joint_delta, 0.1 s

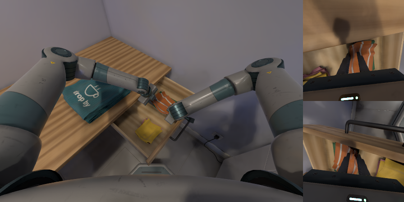R joints 78 27 -125 122 -148 75 -117, 508 -133 723, 42 -4 -90, -71 61 -36, 28. L joints 81 16 -120 95 57 -44 146, 609 -15 723, 25 -26 -93, 71 -60 36, 28. Torso joints 710. Base. Head 0 55. Camera 128 0 1424, 57 0 -82, 0 -100 0

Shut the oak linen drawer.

R507511511505531467488500 L517493493497566484466500 B500500500 E501499
